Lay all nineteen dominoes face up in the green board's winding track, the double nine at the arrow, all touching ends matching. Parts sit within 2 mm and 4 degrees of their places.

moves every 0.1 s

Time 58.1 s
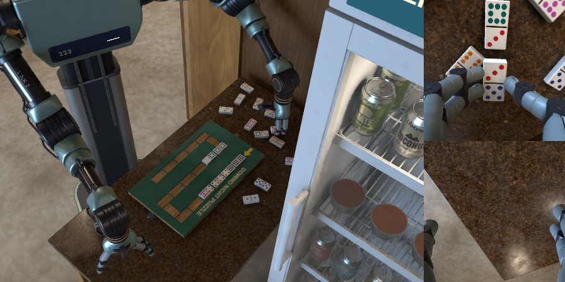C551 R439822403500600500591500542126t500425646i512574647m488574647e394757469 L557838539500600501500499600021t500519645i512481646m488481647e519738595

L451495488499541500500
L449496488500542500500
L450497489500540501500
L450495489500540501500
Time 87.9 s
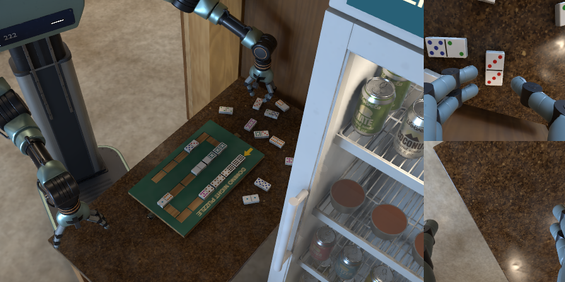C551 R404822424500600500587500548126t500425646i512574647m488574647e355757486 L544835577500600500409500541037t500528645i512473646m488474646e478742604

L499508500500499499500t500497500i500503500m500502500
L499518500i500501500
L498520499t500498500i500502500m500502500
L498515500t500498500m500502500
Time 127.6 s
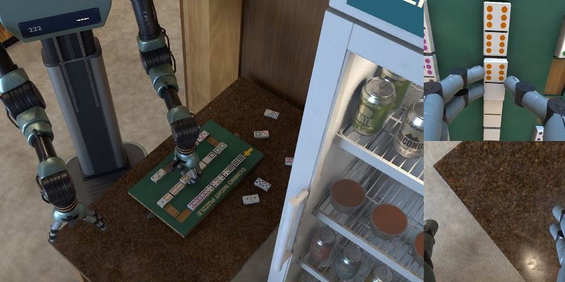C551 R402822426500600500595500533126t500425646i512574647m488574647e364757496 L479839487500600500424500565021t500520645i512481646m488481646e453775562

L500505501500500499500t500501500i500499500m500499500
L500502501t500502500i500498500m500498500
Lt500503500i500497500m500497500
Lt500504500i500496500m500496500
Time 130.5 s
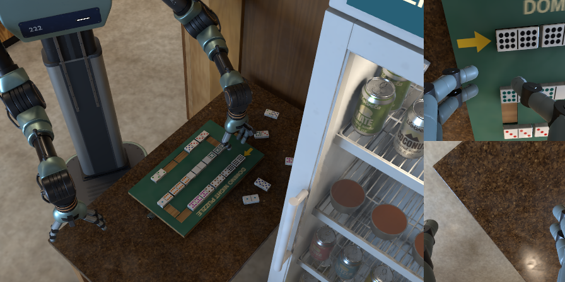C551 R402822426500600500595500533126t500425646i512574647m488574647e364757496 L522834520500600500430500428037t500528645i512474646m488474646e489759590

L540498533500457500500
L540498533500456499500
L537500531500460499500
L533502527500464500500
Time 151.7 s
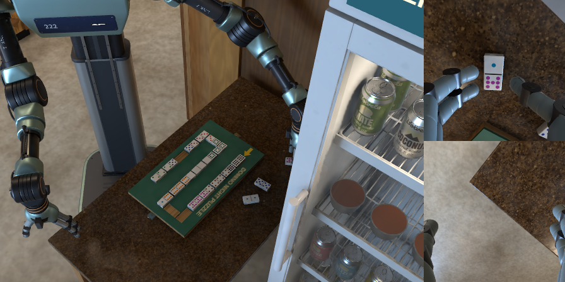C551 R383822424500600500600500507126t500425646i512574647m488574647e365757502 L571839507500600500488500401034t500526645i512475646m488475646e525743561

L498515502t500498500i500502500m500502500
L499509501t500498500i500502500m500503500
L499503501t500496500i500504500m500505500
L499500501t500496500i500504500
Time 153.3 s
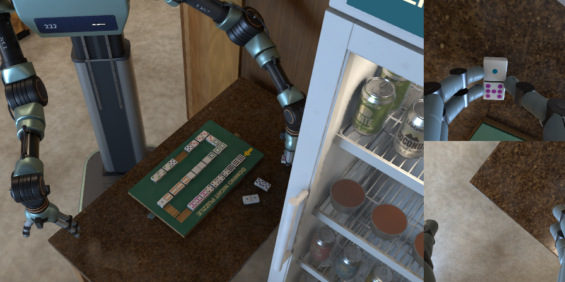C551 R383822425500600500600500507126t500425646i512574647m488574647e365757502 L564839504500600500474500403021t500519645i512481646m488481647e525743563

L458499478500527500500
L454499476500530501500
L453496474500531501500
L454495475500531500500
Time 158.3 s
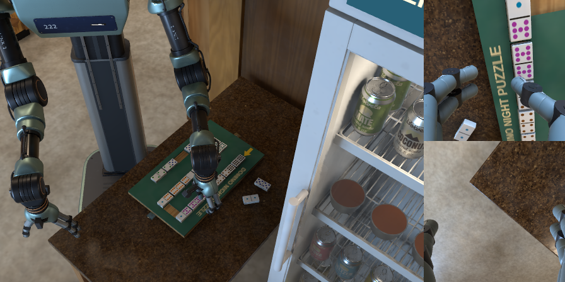C551 R383822424500600500600500507126t500425646i512574647m488574647e365757502 L495834458501600500440501580038t500528645i512473647m488473647e485770538

L548499516500517500500
L548499515500517500500
L546499515501516500500
L543500514500516500500
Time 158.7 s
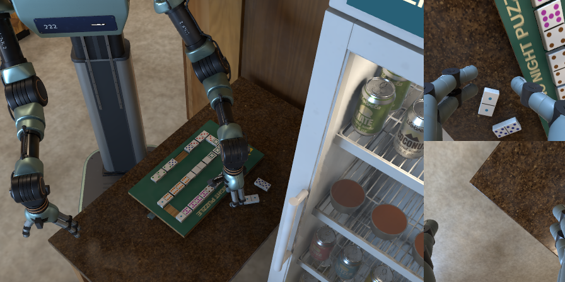C551 R383822425500600500600500507126t500425646i512574647m488574647e365757502 L519834465501600500465500594038t500528645i512473647m488473647e500764542

L537501512500514500500
L530502510500511500500
L520501507500507500500
L510500504
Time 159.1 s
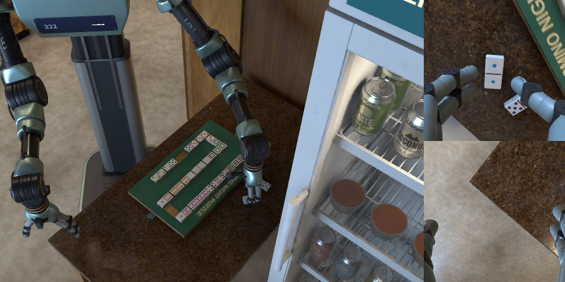C551 R383822424500600500600500507126t500425646i512574647m488574647e365757502 L532835469500600500481500598038t500528645i512473647m488473647e506760543

L502499502
hold
hold
L499499501
hold
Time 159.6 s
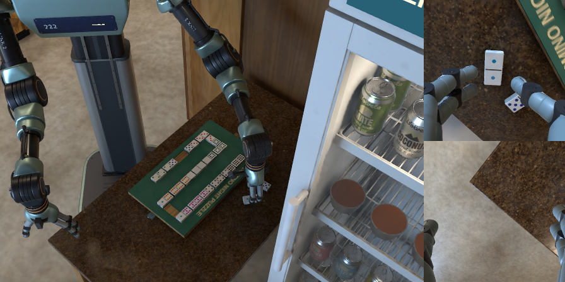C551 R383822424500600500600500507126t500425646i512574647m488574647e365757502 L532835469500600500481500598038t500528645i512473647m488473647e507760543

L499504500500501500500t500499500i500501500m500502500
L498513500t500495499i500504499m500504499
L498518500500501500500t500499500i500501500m500502500
L499517500t500495499i500504499m500504499
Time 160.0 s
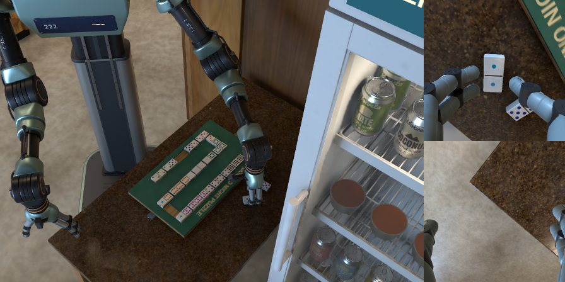C551 R383822424500600500600500507126t500425646i512574647m488574647e365757502 L532841469500600501482499598033t500525645i512475646m488476646e505761540

L499512500t500497500i500504500m500504500
L499506501m500505500
L500501501t500497501i500504501
Lt500497501i500504501m500504501
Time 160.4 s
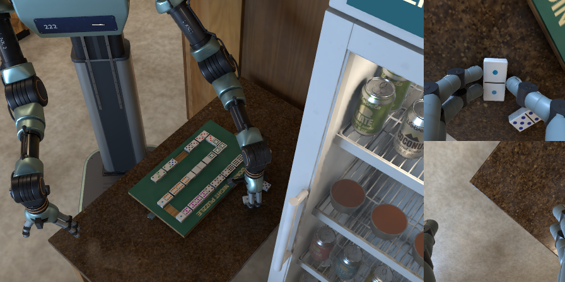C551 R383822424500600500600500507126t500425646i512574647m488574647e365757502 L532844469500600500483500598026t500522645i512479646m488480646e503761539

Lt500496500i500504500m500504500
Lt500499500i500501500m500501500
L499499501t500496499i500503499m500503499
Lt500492497i500506498m500506498
Lt500489496i500509497m500508497
Lm500508497
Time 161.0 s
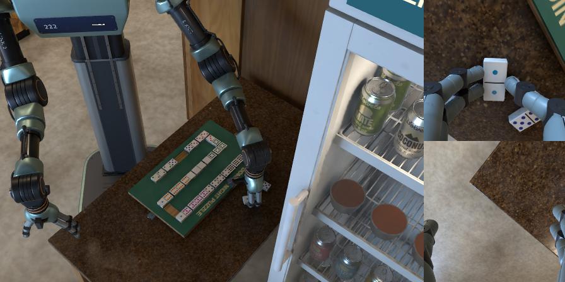C551 R383822424500600500600500507126t500425646i512574647m488574647e365757502 L532844469500600500483500598022t500520645i512481647m488481647e503761539

Lt500489496i500509497m500509497
L498498501
hold
hold
hold
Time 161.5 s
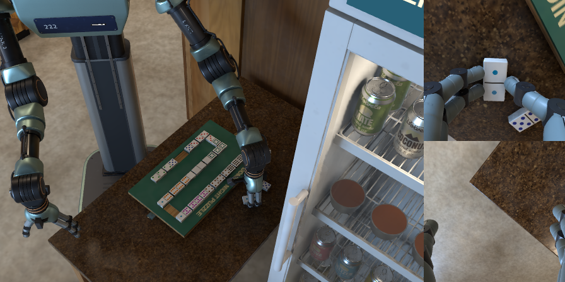C551 R383822424500600500600500507126t500425646i512574647m488574647e365757502 L532844469500600500483500598021t500520645i512481647m488482646e503761539

L499489501
L498482501
L493483499499503500500
L484490498500506500500
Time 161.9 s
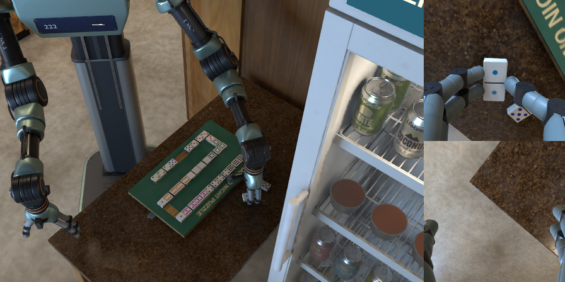C551 R383822424500600500600500507126t500425646i512574647m488574647e365757502 L531840468500600500484500599021t500520645i512481647m488482646e505761541

L474493495500510500500
L465493493500514500500
L459492492500516500500
L455491492500518500500
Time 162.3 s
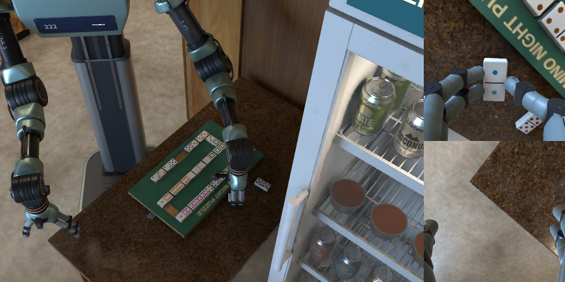C551 R383822424500600501600500507126t500425646i512574647m488574647e365757502 L517837465500600500503500600021t500520645i512481647m488482646e499765542

L453493491500518501500
L452497491500519501500
L453499490500519500500
L453498490500519500500
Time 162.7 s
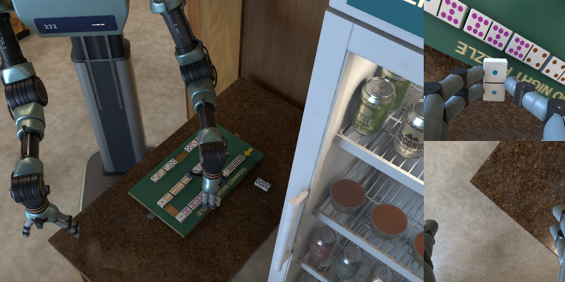C551 R383822424500600500600500507126t500425646i512574647m488574647e365757502 L498836461500600500531500595021t500520645i512481647m488482646e486770540

L454497491500518500500
L453497492500518500500
L456494492500517500500
L463492493500515500500
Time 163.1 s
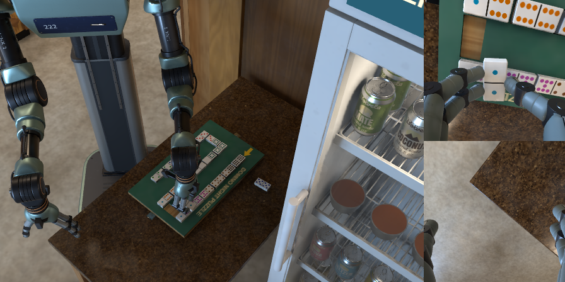C551 R383822424500600500600500507126t500425646i512574647m488574647e365757502 L478834457500600500555500584021t500520645i512481647m488482646e471773536

L472493494500511500500
L481495496500508500500
L489497499
hold
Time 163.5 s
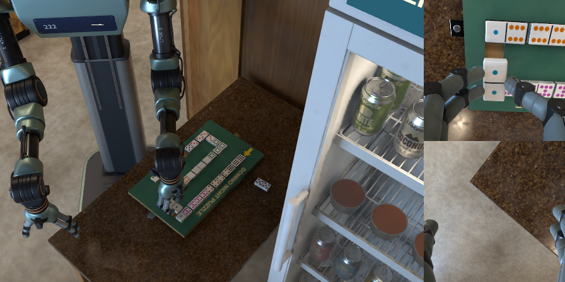C551 R383822424500600500600500507126t500425646i512574647m488574647e365757502 L469832455500600500565500576021t500520645i512481647m488482646e463773534

hold
hold
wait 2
L501500501
hold
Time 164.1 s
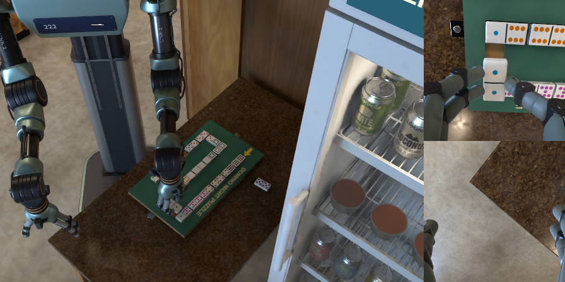C551 R383822424500600500600500507126t500425646i512574647m488574647e365757502 L470833455500600500565500576021t500520645i512481647m488482646e464773535

L500499501
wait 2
L495506504499501500500
L491514506499502500500
L493516505
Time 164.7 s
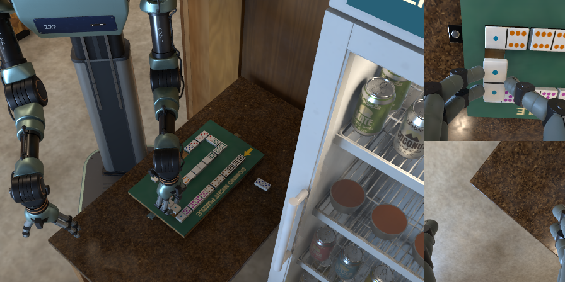C551 R383822424500600500600500507126t500425646i512574647m488574647e365757502 L468836456500600500566501575021t500520645i512481647m488482646e462774536

L497514502t500492498i500507498m500507498
L500509501t500497499i500502499m500502499
L500506501t500501500i500499500m500499500
Lt500502500i500498500m500498500
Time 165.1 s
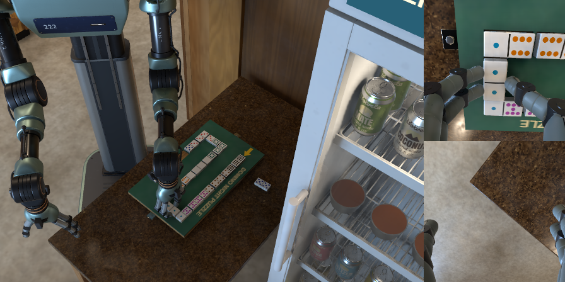C551 R383822424500600500600500507126t500425646i512574647m488574647e365757502 L467841456500600500566501575023t500521645i512480647m488481647e462774536

Lt500503500i500497500m500497500
Lt500504500i500496500m500496500
Lt500506500i500494500m500494500
Lt500504500
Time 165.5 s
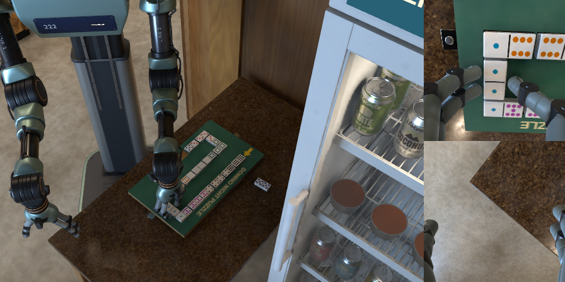C551 R383822424500600500600500507126t500425646i512574647m488574647e365757502 L467841456500600499566501575032t500525645i512476647m488477647e462774536

hold
L499498501
L499491501
L501485501
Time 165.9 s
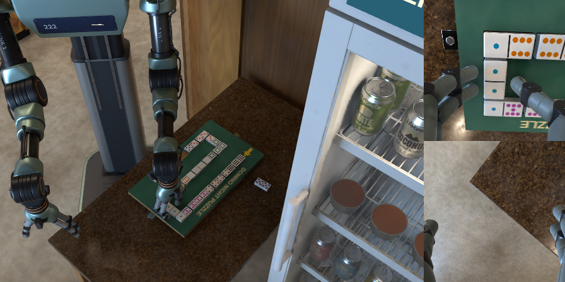C551 R383822424500600500600500507126t500425646i512574647m488574647e365757502 L467840456500600500566501575037t500527645i512473647m488474647e462774536

L507485503
L515489506
L526492510500499500500
L535493514
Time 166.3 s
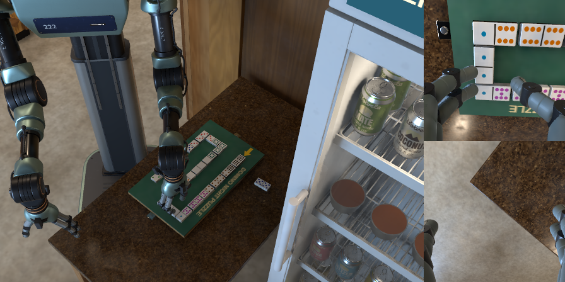C551 R383822424500600500600500507126t500425646i512574647m488574647e365757502 L473835458500600499565501576037t500527645i512473647m488474647e467774539

L543496516500498500500
L546498517500498500500
L548499517500498500500
L549499518
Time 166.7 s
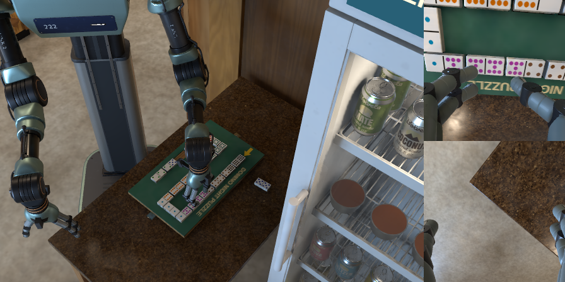C551 R383822425500600500600500507126t500425646i512574647m488574647e365757502 L490834464500600499564501577037t500527645i512473647m488474647e484772545

L547499518500498500500
L547499518500498500500
L547499517500498500500
L548499518
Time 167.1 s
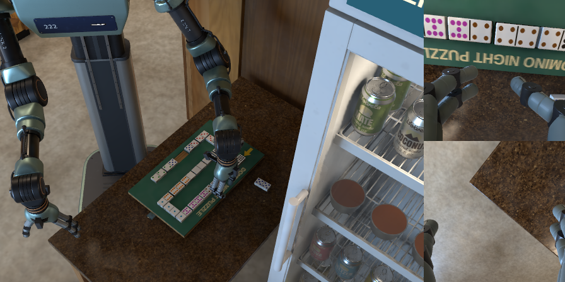C551 R383822424500600500600500507126t500425646i512574647m488574647e365757502 L514834473500600500561501579037t500527645i512473647m488474647e501765551

L547498518500499500500
L547498518500498500500
L544500517
L538502515500498500500
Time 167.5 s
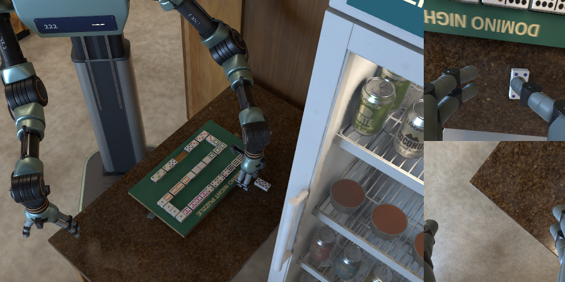C551 R383822425500600500600500507126t500425646i512574647m488574647e365757502 L534834480499600500560501580037t500528645i512473647m488474647e513756555

L528502511
L520501508
L509500504500500499500
hold
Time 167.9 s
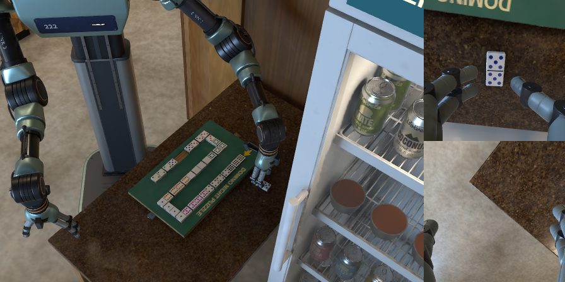C551 R383822424500600500600500507126t500425646i512574647m488574647e365757502 L543835483499600500559501581037t500527645i512473647m488474647e516753555

hold
hold
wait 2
L498498501
hold
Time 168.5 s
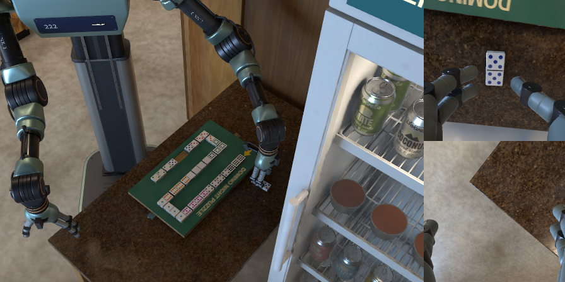C551 R383822424500600500600500507126t500425646i512574647m488574647e365757502 L543835483500600500559500581037t500527645i512473647m488474647e516753555

hold
hold
L499509501t500498500i500502500m500502500
L499518501t500494499i500504499m500504499
L498520501t500498500i500502500m500502500
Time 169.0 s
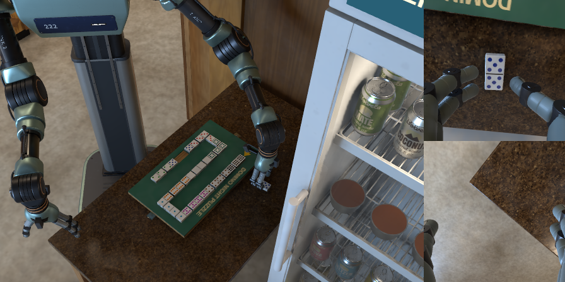C551 R383822425500600500600500507126t500425646i512574647m488574647e365757502 L543839483499600500559500581034t500526645i512475647m488475647e514755553

L499515501t500495499i500505499m500505499
L499509501t500496500i500504500m500504500
L500503501i500504500m500504500
L499500501t500497501i500504501m500504501
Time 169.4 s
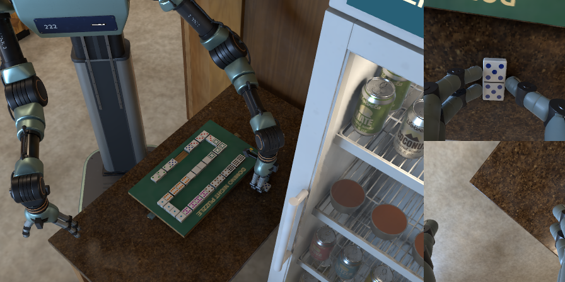C551 R383822424500600500600500507126t500425646i512574647m488574647e365757502 L543844483500600500559500581025t500521645i512479646m488479646e512757551

Lt500501500i500504500m500504500
Lt500498500i500501500m500501500
Lt500494497i500503498m500503498
Lt500489496i500505497m500506497
Li500506497
L499497501t500490497i500507498m500507498
L499490501
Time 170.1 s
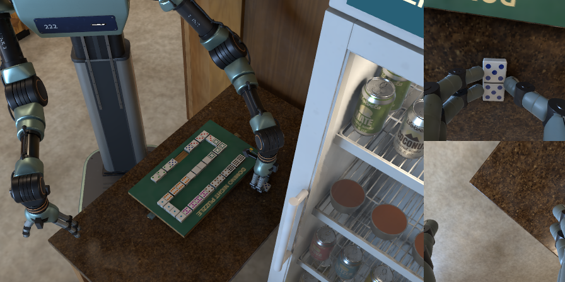C551 R383822424500600500600500507126t500425646i512574647m488574647e365757502 L543844483500600500559500581022t500519645i512480646m488481646e512757551

L498482502500499499500
L493482504500495499500t500491497
L486485507500491500500
L476488511500486500500
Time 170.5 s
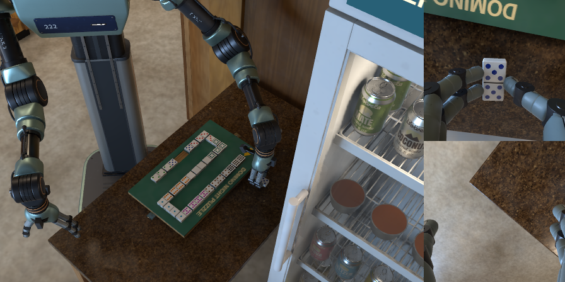C551 R383822424500600500600500507126t500425646i512574647m488574647e365757502 L540838484500600500553500585022t500519645i512480646m488481646e515755556

L468490515500481500500
L460494518500476500500
L457496519500473500500
L456498520500472501500
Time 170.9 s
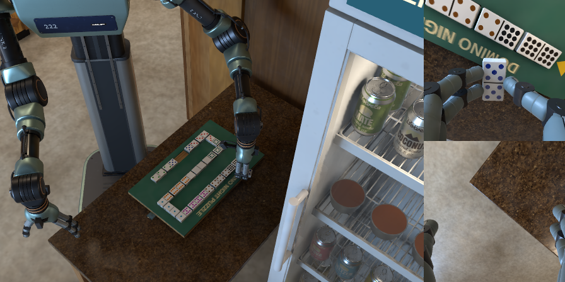C551 R383822425500600500600500507126t500425646i512574647m488574647e365757502 L524836491501600500523500597022t500519645i512480646m488481646e514755567

L456499521500472501500
L456499520500472500500
L455499520500472500500
L455499520500472500500
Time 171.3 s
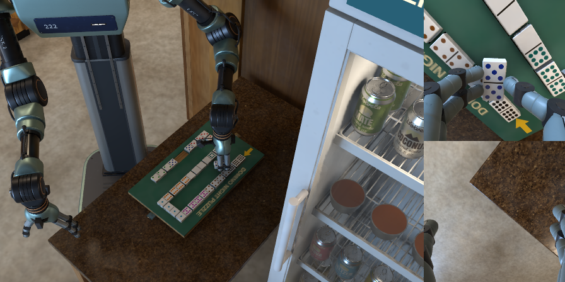C551 R383822424500600500600500507126t500425646i512574647m488574647e365757502 L506836500501600500482500598022t500519645i512480646m488481646e507758577

L456499520500473500500
L455497520500472500500
L457496520500473500500
L460494519500475500500
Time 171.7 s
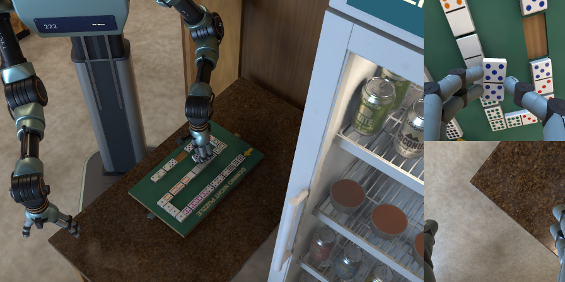C551 R383822425500600500600500507126t500425646i512574647m488574647e365757502 L487835508501600500444500583022t500519645i512480646m488481646e493764586

L464493516500478500500
L472494513500482500500
L481496509500488500500
L490498505501494500500
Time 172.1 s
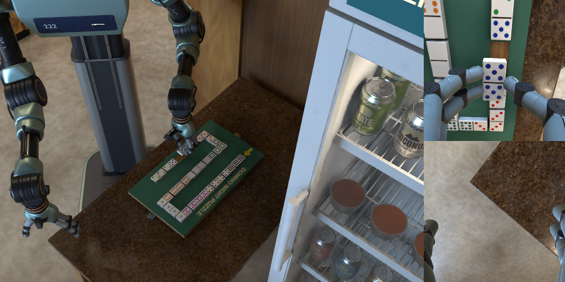C551 R383822425500600500600500507126t500425646i512574647m488574647e365757502 L476833513501600500426500567022t500519645i512480646m488481646e478766592

hold
hold
L500499501
L499500501
